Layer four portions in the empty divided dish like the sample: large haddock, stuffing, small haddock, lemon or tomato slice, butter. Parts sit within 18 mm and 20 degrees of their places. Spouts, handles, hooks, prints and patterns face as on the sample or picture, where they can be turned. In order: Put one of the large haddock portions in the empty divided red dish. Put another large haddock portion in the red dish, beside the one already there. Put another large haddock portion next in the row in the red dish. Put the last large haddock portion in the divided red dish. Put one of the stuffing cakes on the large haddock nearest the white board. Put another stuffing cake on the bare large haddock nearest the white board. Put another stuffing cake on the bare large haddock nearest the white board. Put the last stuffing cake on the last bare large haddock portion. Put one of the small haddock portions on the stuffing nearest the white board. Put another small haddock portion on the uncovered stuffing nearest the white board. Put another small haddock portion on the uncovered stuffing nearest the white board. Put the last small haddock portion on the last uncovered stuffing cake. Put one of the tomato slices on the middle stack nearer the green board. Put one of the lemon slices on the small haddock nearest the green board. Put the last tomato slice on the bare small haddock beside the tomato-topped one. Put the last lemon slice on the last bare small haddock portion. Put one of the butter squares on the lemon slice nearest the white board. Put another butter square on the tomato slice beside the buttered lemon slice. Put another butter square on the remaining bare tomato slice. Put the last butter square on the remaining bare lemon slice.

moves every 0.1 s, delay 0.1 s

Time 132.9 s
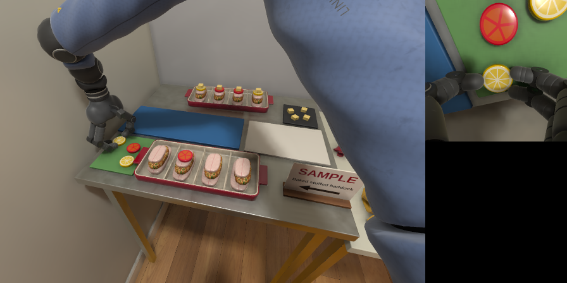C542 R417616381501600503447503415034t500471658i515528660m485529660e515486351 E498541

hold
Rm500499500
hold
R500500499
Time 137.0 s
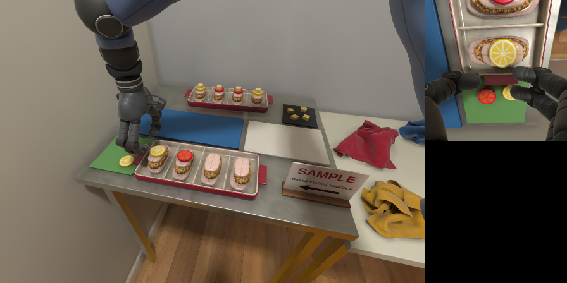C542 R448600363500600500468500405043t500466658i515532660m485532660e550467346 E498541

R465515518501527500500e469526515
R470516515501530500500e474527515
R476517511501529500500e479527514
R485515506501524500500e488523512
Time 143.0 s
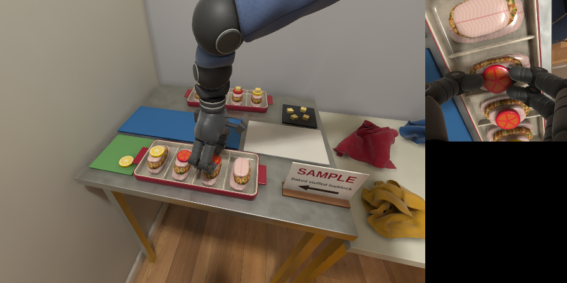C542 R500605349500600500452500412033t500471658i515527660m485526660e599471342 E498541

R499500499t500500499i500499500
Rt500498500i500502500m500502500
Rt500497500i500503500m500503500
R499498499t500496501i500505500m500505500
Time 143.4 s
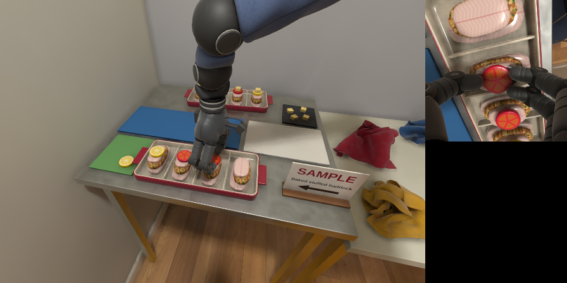C542 R500605349500600500452500412035t500470658i515528660m485527660e598471342 E498541

R499496499
R499491499
R496486499
R485482501m500501500
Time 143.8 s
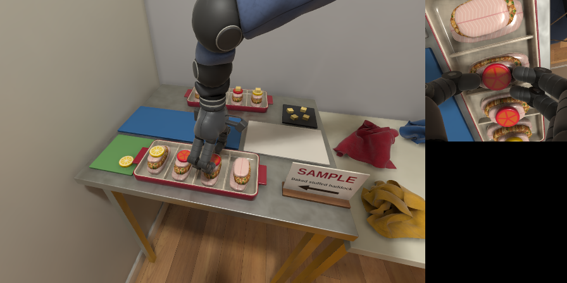C542 R499603349500600500452500412042t500467658i515532660m485531660e599471341 E498541

R472482503
R459487504500499499500e464492505
R449493505500498500500e454494509
R445497506501497500500e450499512
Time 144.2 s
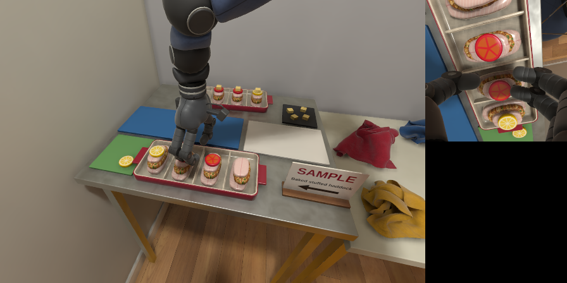C542 R486597350500600500453500412043t500466658i515532660m485532660e589467341 E498541

R445499506501497500500e451503512
R446501505500496501500e451505510
R446501505500496501500e452504507
R445500505501496501500e451505506
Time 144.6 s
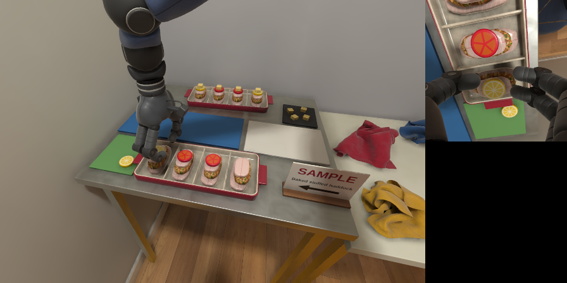C542 R463597353500600499458500409043t500466658i515532660m485532660e567467345 E498541

R445502505501496500500e451508505
R447508505500496501500e451511505
R450515505500496501500
R463521504501496501500
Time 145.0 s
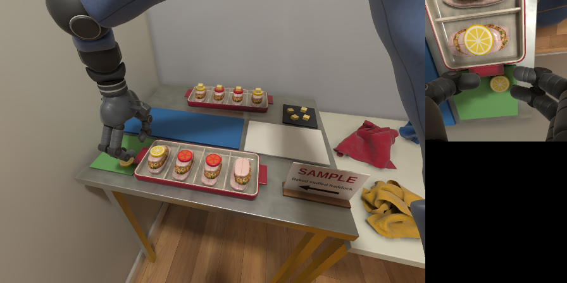C542 R440600356501600499463499407043t500466658i515532660m485532660e545469347 E498541

R476526502501496501500
R489523501501497501500
R497517500
R500508499
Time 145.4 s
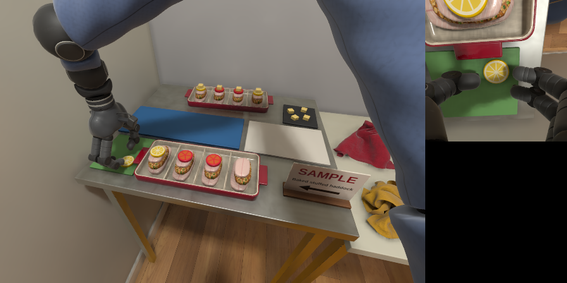C542 R431610357500600500468500405043t500466658i515532660m485532660e532476349 E498541

R500502498
hold
hold
R499504500500499500500
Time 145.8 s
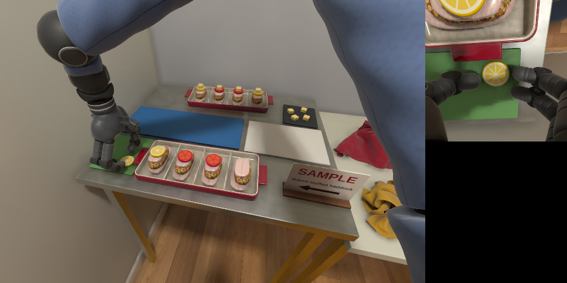C542 R431612357500600500468500405043t500466658i515532660m485532660e532478350 E498541

R498509500
R498510499502500499500
R499508498503500499500e491500497
Re494499497
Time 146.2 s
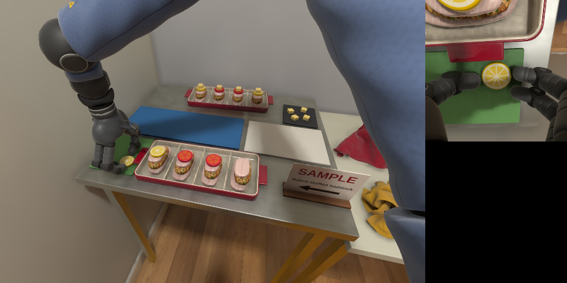C542 R431615357501600501469502405043t500466658i515532660m485532660e530479351 E498541

R500500499501500500500
hold
R500499500
hold
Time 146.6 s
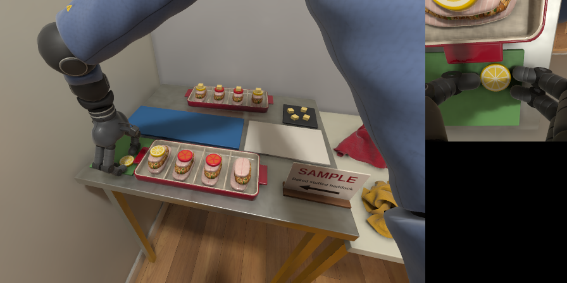C542 R431616357501600503469503405043t500466658i515532660m485532660e529478350 E498541

hold
Rt500506500i500495500m500495500
hold
Rt500505500i500495500m500495500
Rt500498500i500499500m500501500
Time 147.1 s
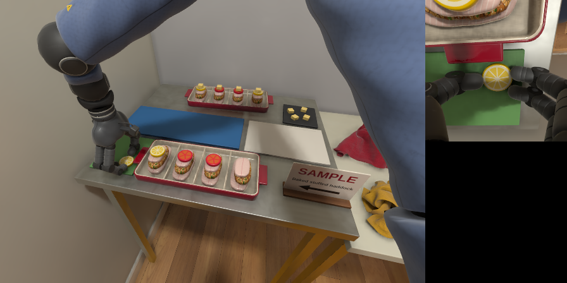C542 R431616357501600503469503405035t500471659i515529660m485528660e529478350 E498541

Rt500499499i500499499m500500499
hold
Rt500502500i500499500m500498500
hold
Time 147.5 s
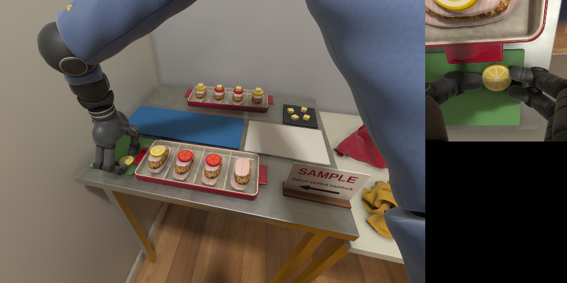C542 R431616357501600503469503405035t500470658i515528660m485528659e529478350 E498541

Ri500498500
hold
Rm500499500
R500500499t500502499i500498499
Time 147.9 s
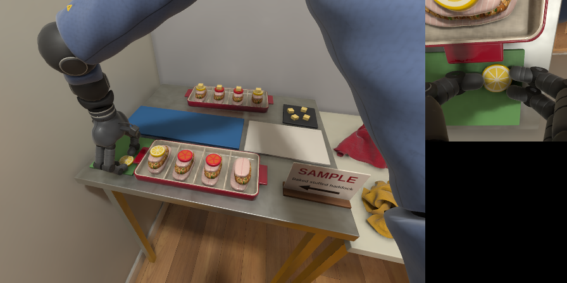C542 R431616357501600503469503405033t500471659i515528660m485526660e529478350 E498541

R500502499
R500503499
Rm500499500
Ri500498500
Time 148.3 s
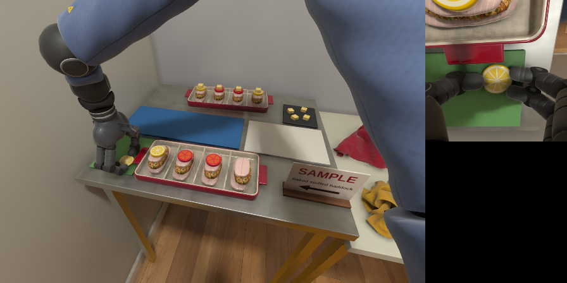C542 R431616357501600503469503405032t500472658i515527660m485526660e529479350 E498541

hold
hold
R499497499
R499493499
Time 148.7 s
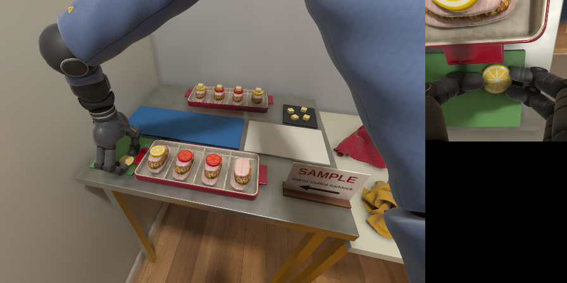C542 R431616357501600503469503405032t500472658i515527660m485526660e529479350 E498541

R500483499
R504472498i500497499
R516465496
R528465494e533478490
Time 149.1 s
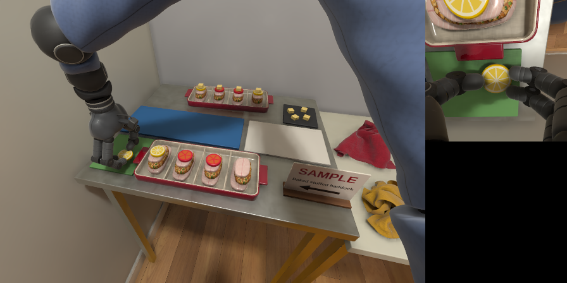C542 R433608356501600503469503405032t500472658i515526660m485525660e532475348 E498541

R541473494499499500500t500502500m500499500e542481492
R548484493e547487496
R551493492e549493499
R552497492e549496498
